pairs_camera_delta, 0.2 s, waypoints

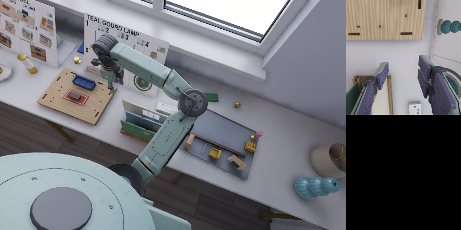R -265 -137 894, -13 42 90, 34 -83 44, 50. Base. Camera 911, 12 -43 -90

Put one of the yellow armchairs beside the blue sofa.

position x=+54 y=+21 z=-1 rotation rx=-0.5 ry=+0.2 rz=+0.1
